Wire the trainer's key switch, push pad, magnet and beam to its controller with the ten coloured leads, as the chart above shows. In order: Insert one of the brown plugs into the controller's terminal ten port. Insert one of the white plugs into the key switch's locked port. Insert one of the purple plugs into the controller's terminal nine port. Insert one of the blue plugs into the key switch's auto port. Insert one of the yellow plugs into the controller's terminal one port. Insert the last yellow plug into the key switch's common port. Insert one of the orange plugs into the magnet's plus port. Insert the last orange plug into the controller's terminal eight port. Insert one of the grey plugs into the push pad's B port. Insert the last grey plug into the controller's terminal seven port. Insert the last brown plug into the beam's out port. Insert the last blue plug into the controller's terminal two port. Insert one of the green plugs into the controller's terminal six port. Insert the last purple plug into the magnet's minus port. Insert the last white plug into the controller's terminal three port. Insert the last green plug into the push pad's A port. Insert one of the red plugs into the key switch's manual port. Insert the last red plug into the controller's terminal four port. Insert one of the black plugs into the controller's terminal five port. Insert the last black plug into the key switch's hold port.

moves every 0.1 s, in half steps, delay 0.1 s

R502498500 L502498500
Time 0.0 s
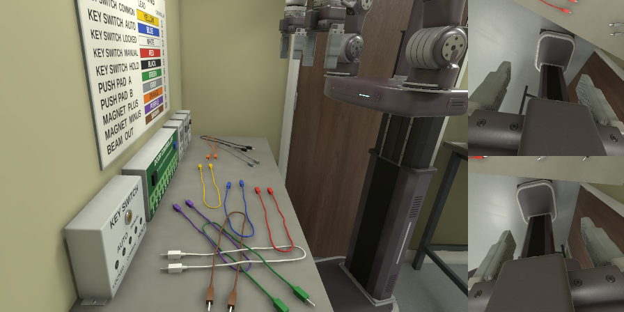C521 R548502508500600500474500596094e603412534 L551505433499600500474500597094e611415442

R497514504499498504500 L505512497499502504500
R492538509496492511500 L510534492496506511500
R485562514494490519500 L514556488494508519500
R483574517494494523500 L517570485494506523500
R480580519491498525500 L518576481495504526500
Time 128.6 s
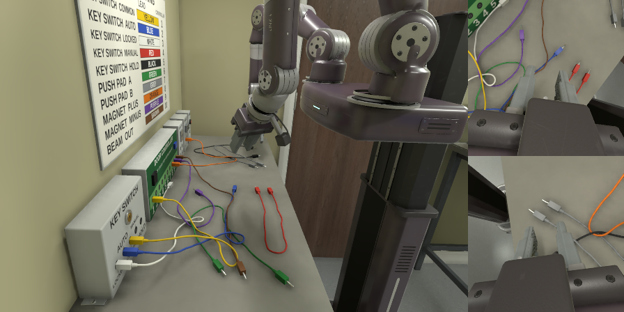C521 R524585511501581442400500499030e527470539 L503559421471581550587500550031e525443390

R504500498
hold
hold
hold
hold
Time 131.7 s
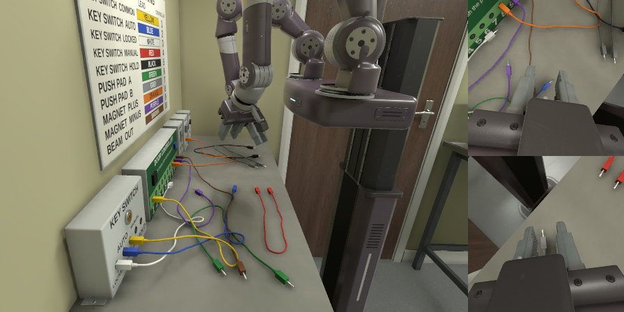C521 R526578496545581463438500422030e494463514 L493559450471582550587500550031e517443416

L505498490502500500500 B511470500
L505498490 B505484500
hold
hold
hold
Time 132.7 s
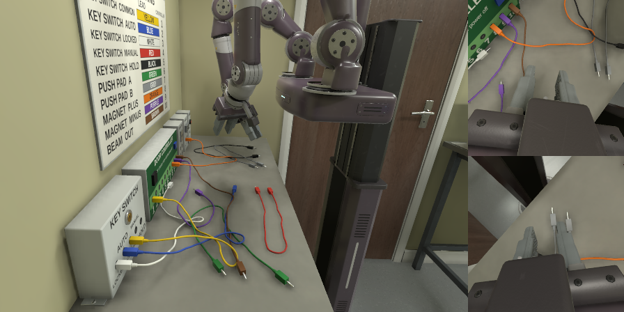C521 R522578506545582464438500422030e490463527 L489559460472581551587499550031e512443429

hold
hold
R507524491500504500500
R513550481500508500500
R514562477502508500500
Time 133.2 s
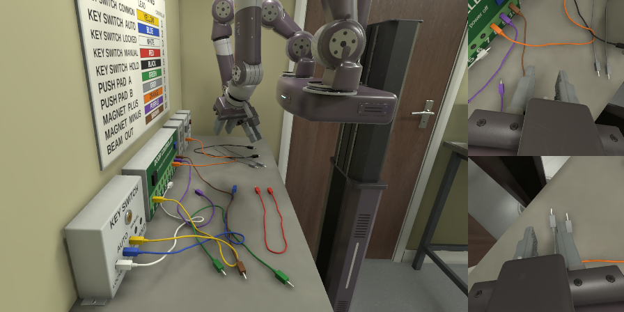C521 R523582504545581463436500423030e489465527 L489559459472581551587499550031e512443429

R512564479502508502500
R511560485500508502500
R509550491
R506536496
R502524498
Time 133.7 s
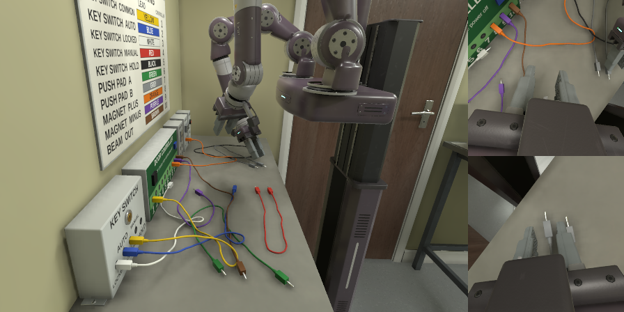C521 R525597500543581461432500427030e487482524 L489559459472581551587499550031e512443429

R500514500
R500510500500500502486
R500508500
R500506500
R502504500
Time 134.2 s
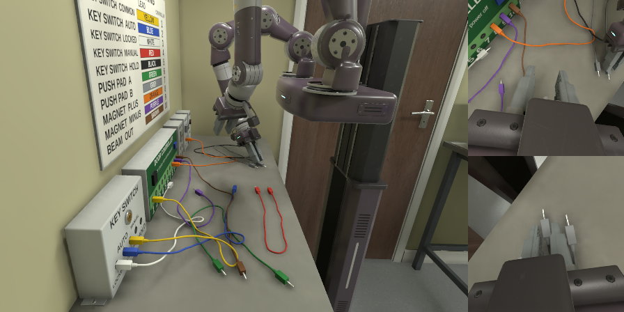C521 R525601500542582461432500427016e487486523 L489559459472581551587499550031e512443429

R502504500
R502504500
R502504500
hold
hold
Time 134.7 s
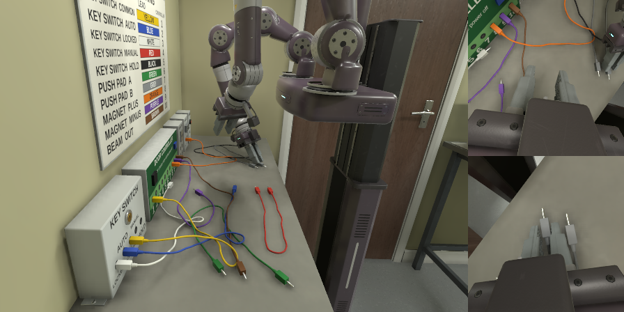C521 R525602500542582461432500427016e487488523 L489559459472581551587499550031e512443429

R502498500500500500484
hold
hold
hold
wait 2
R496464498500510500500
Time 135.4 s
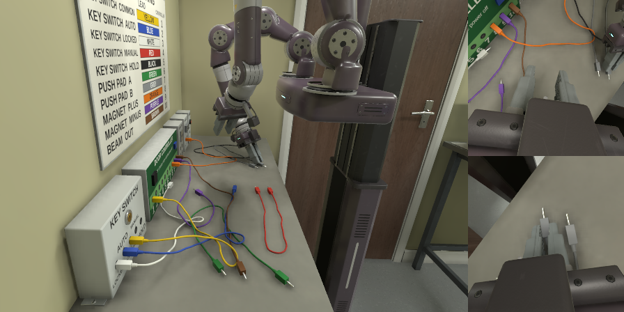C521 R525602500542582461432500427011e487488523 L489559459472581551587499550031e512443429

R486430499500522500500
R468418503500542500500
R454424504500562498500
R444438506498574498500
R440452509498578498500
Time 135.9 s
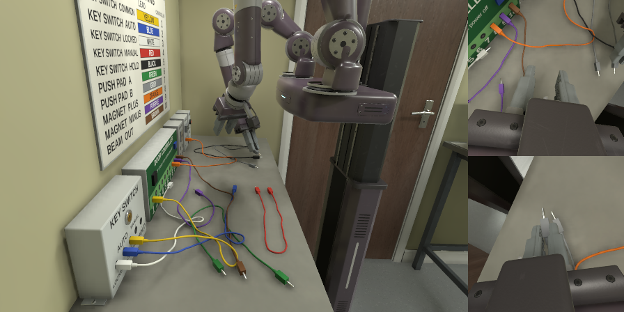C521 R519587501529582451414500449011e491472531 L489559459472581551587499550031e512443429

R440464509498578500500
R441470511500578500500
R441476513500576500500
R441478515500578500500
R441484519500578502500
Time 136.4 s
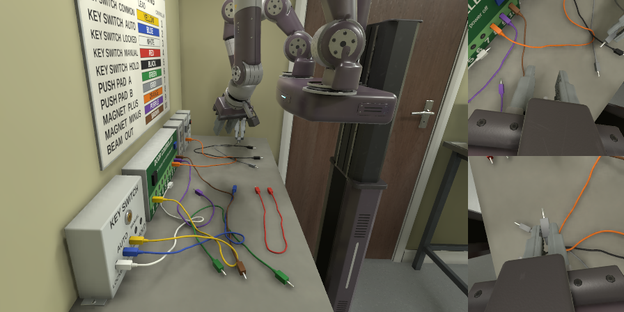C521 R504577504491581443401501517011e499463541 L489559459472581551587499550031e512443429

R441488521500576502500
R443490520500576502500
R446492522502576502500
R446496524502578502500
R442500525502578500500
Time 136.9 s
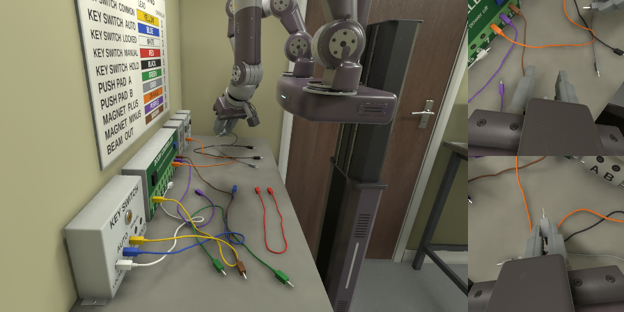C521 R488574509455581462436500577011e502461535 L489559459472581551587499550031e512443429

R432504525502576500500
R420504524502572502500
R419506516502554502500
R428508508502534502500
R458504501
